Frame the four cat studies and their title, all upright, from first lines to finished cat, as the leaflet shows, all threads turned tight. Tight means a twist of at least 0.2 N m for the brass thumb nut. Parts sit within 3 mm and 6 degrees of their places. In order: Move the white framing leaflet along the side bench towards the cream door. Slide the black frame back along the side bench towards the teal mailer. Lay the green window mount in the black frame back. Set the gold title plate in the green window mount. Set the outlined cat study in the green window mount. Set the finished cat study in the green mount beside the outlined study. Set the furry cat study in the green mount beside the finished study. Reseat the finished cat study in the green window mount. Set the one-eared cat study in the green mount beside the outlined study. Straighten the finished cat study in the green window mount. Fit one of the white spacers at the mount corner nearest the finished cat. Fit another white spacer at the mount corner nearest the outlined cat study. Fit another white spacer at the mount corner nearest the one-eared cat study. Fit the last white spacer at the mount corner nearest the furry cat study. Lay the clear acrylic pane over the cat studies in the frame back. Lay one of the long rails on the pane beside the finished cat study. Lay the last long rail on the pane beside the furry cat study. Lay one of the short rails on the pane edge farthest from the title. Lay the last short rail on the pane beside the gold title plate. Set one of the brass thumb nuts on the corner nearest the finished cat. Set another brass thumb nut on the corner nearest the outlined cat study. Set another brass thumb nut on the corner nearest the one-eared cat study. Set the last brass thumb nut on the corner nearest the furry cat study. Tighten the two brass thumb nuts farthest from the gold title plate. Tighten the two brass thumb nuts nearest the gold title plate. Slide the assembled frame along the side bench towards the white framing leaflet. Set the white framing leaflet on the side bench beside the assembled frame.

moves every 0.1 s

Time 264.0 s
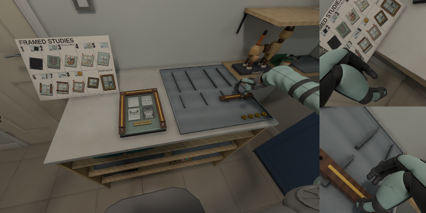C549 R614612376500600500482500598036t513515605i520564606m505563605e622559281 L372583304500600500494500400010t513477604i513444605m506464562e374513212 E488542

R500505499
R500511499
R500513499499500500500
R500511499
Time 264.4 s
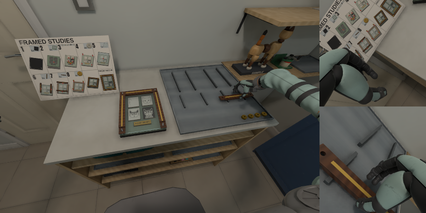C549 R614617376500600500482500598036t513515605i520564606m505563605e621562282 L372583304500600500494500400010t513477604i513444605m506464562e374513212 E488542

R500509499
R500506499
hold
hold
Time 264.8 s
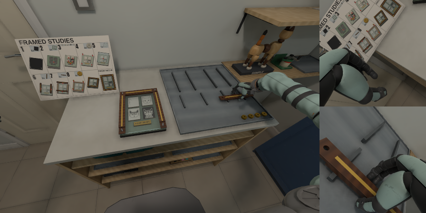C549 R614620376500600499482501598036t513515605i520564606m505563605e621564282 L372583304500600500494500400010t513477604i513444605m506464562e374513212 E488542

R500499499
hold
Rt500505500i500496500m500498500
Rt500507500i500494500m500495500
Ri500494500
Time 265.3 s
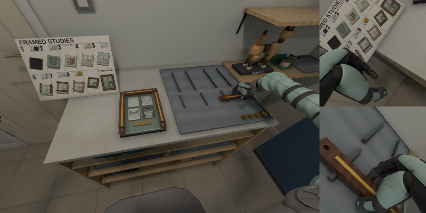C549 R614620377500600499482501598030t513518605i520561606m505561605e621564282 L372583304500600500494500400010t513477604i513444605m506464562e374513212 E488542

Rt500506500i500493500m500495500
Rt500501500i500496500m500495500
Rt500505499i500497499m500499500
Rt501513496i499494498m500496498
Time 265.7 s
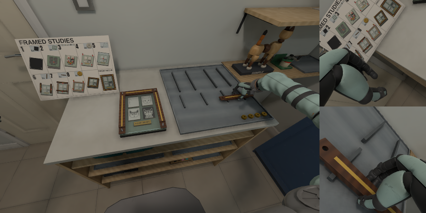C549 R614620377500600499482501598025t513519605i520557606m505557606e621564282 L372583304500600500494500400010t513477604i513444605m506464562e374513212 E488542

Rt502521493i499491497m500493497
R500496499t502521493i499490497m500491497
R500487499t502521494i498488497m499490497
R499476499t502520494
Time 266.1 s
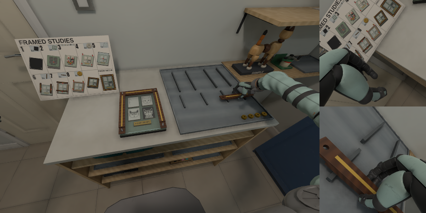C549 R614618376500600499483501598023t513522604i520557606m506558605e621563282 L372583304500600500494500400010t513477604i513444605m506464562e374513212 E488542

R498468498
R496466497
R486471493
R474479488
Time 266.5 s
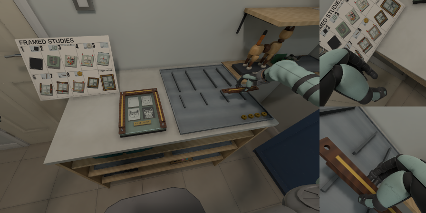C549 R611606375500600500483500598023t513522604i519557606m505557605e623555280 L372583304500600500494500400010t513477604i513444605m506464562e374513212 E488542

R466488484
R462495483
R461499482
R461499482
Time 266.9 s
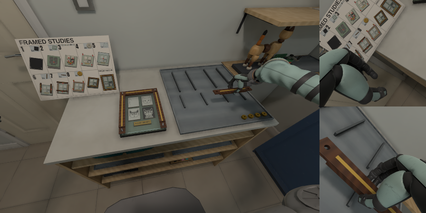C549 R595603369500600500483500598023t513522604i519557606m505557605e625550277 L372583304500600500494500400010t513477604i513444605m506464562e374513212 E488542

R460498482
R460498482
R461499482
R461499482
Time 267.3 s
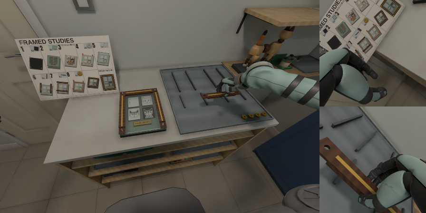C549 R577603361500600500483500598023t513522604i519557606m505557605e624550278 L372583304500600500494500400010t513477604i513444605m506464562e374513212 E488542

R460498482
R460498482500500500500
R461499482
R461498483
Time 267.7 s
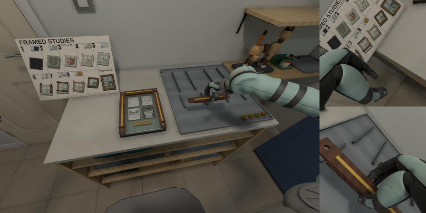C549 R562603355501600500483500599023t513522604i519557606m505557605e621555283 L372583304500600500494500400010t513477604i513444605m506464562e374513212 E488542

R461498483
R461499482
R460499482
R460498482
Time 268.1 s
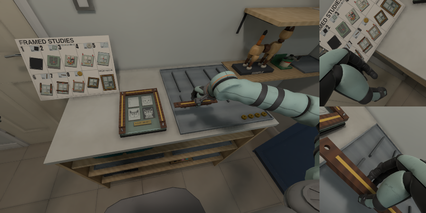C549 R542603347500600500483500599023t513522604i519557606m505557605e614561292 L372583304500600500494500400010t513477604i513444605m506464562e374513212 E488542

R461498482
R461499482
R461499482t501520493m500491496
R461499482
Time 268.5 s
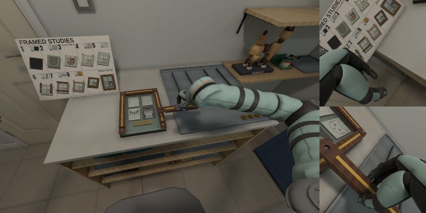C549 R525603340500600500483500599023t513522604i519557606m505557605e602566303 L372583304500600500494500400010t513477604i513444605m506464562e375513212 E488542

R461498482
R462498482
R462498482
R461498482
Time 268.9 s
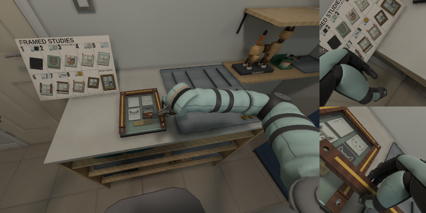C549 R507603332501600500483500599023t512522604i519557606m505557605e586569312 L372583304500600500494500400010t513477604i513444605m506464562e375513212 E488542

R461498482
R462499482
R464502483
R468506485
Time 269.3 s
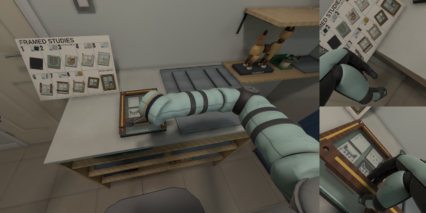C549 R490604325501600500483500599023t512522604i519557606m505557605e567568317 L372583304500600500494500400010t513477604i513444605m506464562e375513212 E488542

R480513490
R493518495
R500512498
hold
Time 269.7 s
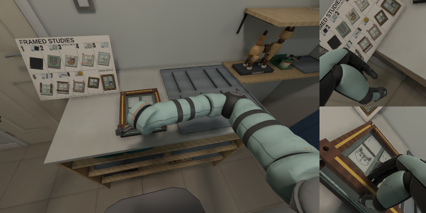C549 R484610323500600500483500599022t512522604i519557606m505557605e561572317 L373583304500600500494500400010t513477604i513444605m506464562e375513212 E488542

R502499499
hold
hold
hold
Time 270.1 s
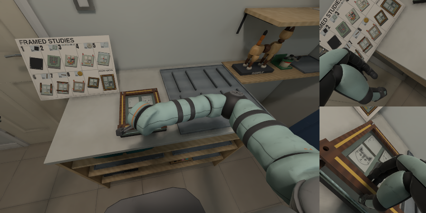C549 R484610323500600500483500598022t512522604i519557606m505557605e561572317 L372583304500600500494500400010t513477604i513444605m506464562e375513212 E488542

hold
R503499500
hold
R501498499
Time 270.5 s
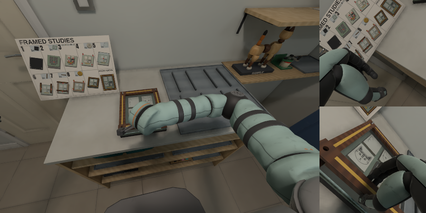C549 R485610323500600500483500598022t512522604i519557606m505557605e562573317 L372583304500600500494500400010t513477604i513444605m506464562e375513212 E488542

hold
hold
Rt504520494
hold
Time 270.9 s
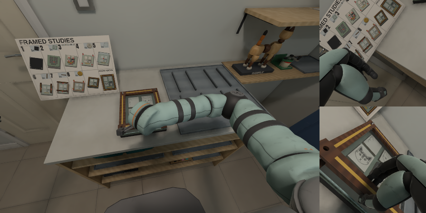C549 R485610323500600500483500598023t513522604i519557606m505557605e562572317 L372583304500600500494500400010t513477604i513444605m506464562e375513212 E488542

hold
hold
Rt501520494
Rt500520494m500492497
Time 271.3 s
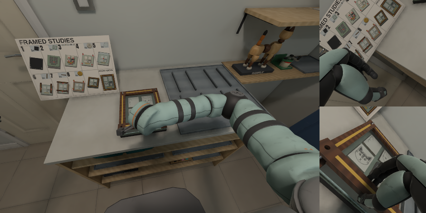C549 R485610323500600500483500598023t514522604i519557606m505557604e562572317 L372583304500600500494500400010t513477604i513444605m506464562e375513212 E488542

hold
hold
hold
hold
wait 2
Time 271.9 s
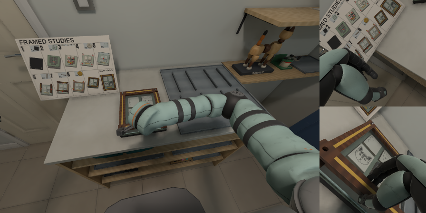C549 R485610323500600500483500598023t513522604i519557606m505557604e562572317 L372583304500600500494500400010t513477604i513444605m506464562e375513212 E488542

R501500499500500501500
R502502499500501503500
R502503499500501503500
R501503499500500503500
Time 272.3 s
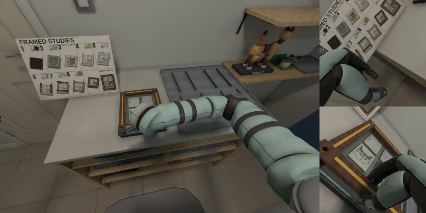C549 R485611323497600500484500599023t513522604i519557606m505557604e563574316 L372583304500600500494500400010t513477604i513444605m506464562e375513212 E488542

R501504499
R501504498
R501504498
R501503499
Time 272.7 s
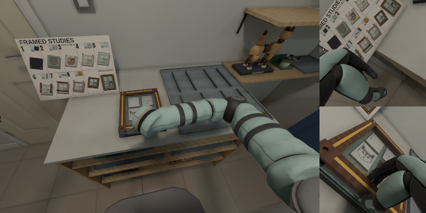C549 R485614322496600500483500599023t513522604i519557606m505557605e564576315 L372583304500600500494500400010t513477604i513444605m506464562e375513212 E488542

hold
R502500499
hold
hold
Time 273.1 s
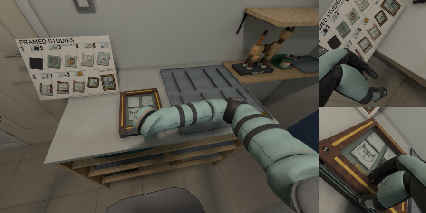C549 R485615322496600500483500599023t513522604i519557606m505557604e564577315 L372583304500600500494500400010t513477604i513444605m506464562e375513212 E488542

R501499498
R501501498
R501503498
R501503498
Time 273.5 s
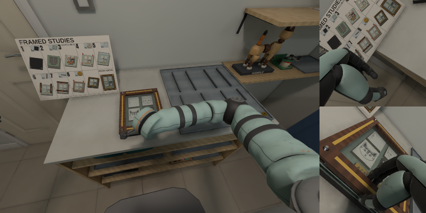C549 R485616322496600500483500599023t513522604i519557606m505557605e564577314 L372583304500600500494500400010t513477604i513444605m506464562e375513212 E488542

R501501498
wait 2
R501499498t502510498i499494499m500495499
R501499498500498500500t500499500i500499500m500499500
Ri500501500m500501500
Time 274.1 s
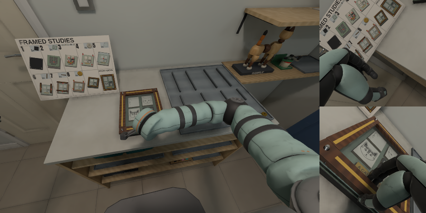C549 R485616322496600500482499598024t513522605i519558606m505558605e564578314 L372583304500600500494500400010t513477604i513444605m506464562e375513212 E488542

R502499498500498500500t500498500i500501500m500501500
R501499499500497500500t500498500i500502500m500502500
R501496499t500497500i500502500m500502500
R501486499t500494500i500505499m500506500
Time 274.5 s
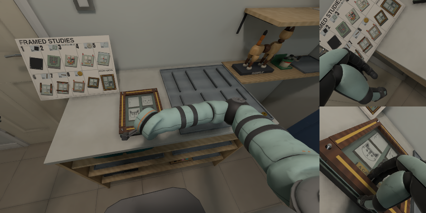C549 R485616322496600500479500598029t513519605i519561606m505561605e565577314 L372583304500600500494500400010t513477604i513444605m506464562e375513212 E488542

R504476500t500495500i500505499
R515472502500502500500t500497500i500503499m500503500
R527474504500504500500i501500500m500499500
R541484506500506500500
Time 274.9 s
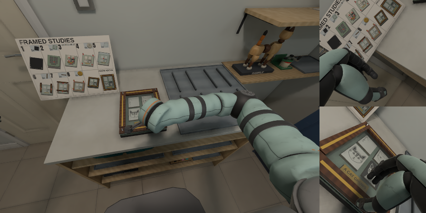C549 R491606323496600500482499598037t513515605i520565605m505565605e570570316 L373583304500600500494500400010t513477604i513444605m506464562e375513212 E488542

R551493508500507500500
R555498508500508499500e550496485
R555499508500509499500
R555500509499509499500
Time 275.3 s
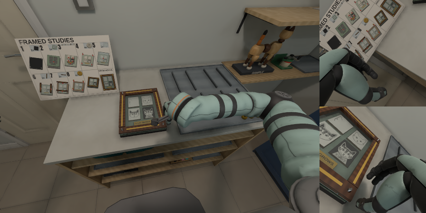C549 R510604326496600500492499600036t513515605i520564605m505564605e591567310 L372583304500600500494500400010t513477604i513444605m506464562e375513212 E488542

R554499509499508499500
R554499509500508499500
R555499509500509499500
R555499508500509499500
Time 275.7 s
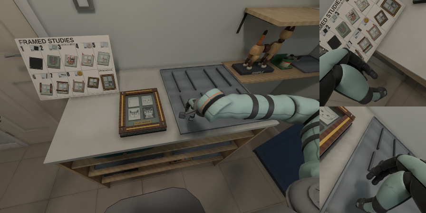C549 R537604330497600500506500600036t513515605i520564605m505564605e612559296 L372583304500600500494500400010t513477604i513444605m506464562e375513212 E488542

R554499508500508499500
R554499508500508499500
R554499509500508499500
R553499509500508499500
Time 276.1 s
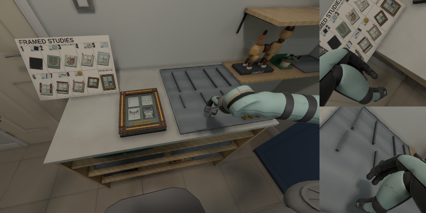C549 R561604334498600500518501598036t513515605i520564605m505564605e624546279 L372583304500600500494500400010t513477604i513444605m506464562e374513212 E488542

R553498509500509499500
R554498508500509499500
R554499508500508500500
R554499508500508500500
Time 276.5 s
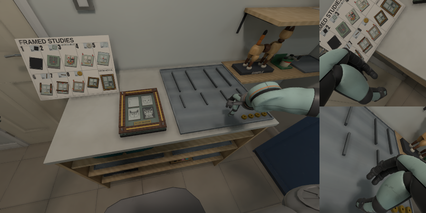C549 R584604338498600500531501595036t513515605i520564605m505564605e627531267 L372583304500600500494500400010t513477604i513444605m506464562e374513212 E488542

R553498508500508499500
R553499508500508499500
R554499509500509499500
R554499508500509499500
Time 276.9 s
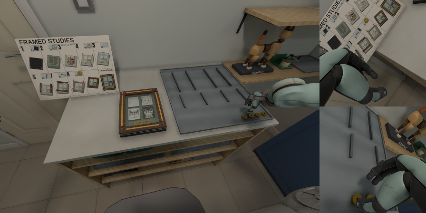C549 R608604342499600500542501591036t513515605i520564605m505564605e625523262 L372583304500600500494500400010t513477604i513444605m506464562e374513212 E488542

R553498508501508499500
R553499508501508499500
R552500508500508499500
R544509506500507499500
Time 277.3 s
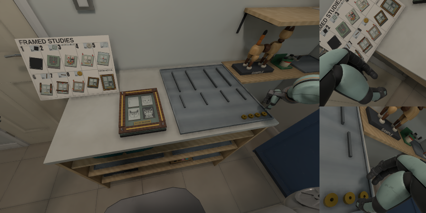C549 R629604345499600500552500586036t513515605i520564605m505564605e625523262 L372583304500600500494500400010t513477604i513444605m506464562e374513212 E488542

R532518505500506499500
R517523503
R505523500
R500514499
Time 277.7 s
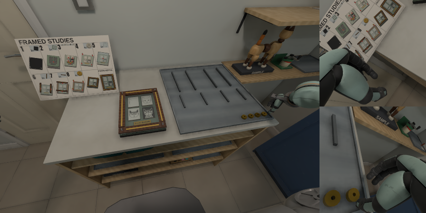C549 R640612347500600500557500582036t513515605i520564605m505564605e627531264 L372582304500600500494500400010t513477604i513444605m506464562e374513212 E488542

hold
hold
hold
R499499499
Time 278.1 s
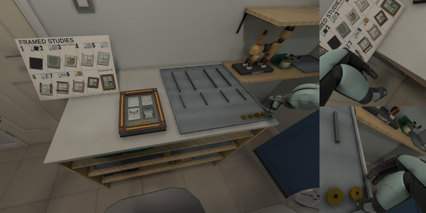C549 R640615347500600500557500582036t513515605i520564605m505564605e627532265 L372583304500600500494500400010t513477604i513444605m506464562e374513212 E488542

hold
R499502499t500503500i499498500m500499500
R499507499t501509499i499495499m500496499
R499511499501500501500t500504500i500498500m500498500
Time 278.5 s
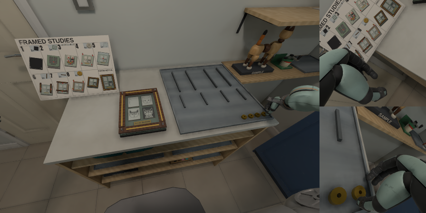C549 R640618347500600500557500582029t513519604i520561605m505561605e628533265 L372583304500600500494500400010t513477604i513444605m506464562e374513212 E488542

R499512499t500499500m500499500
R500511499i500502500m500501500
R500508499i500501500m500501500
R500504499
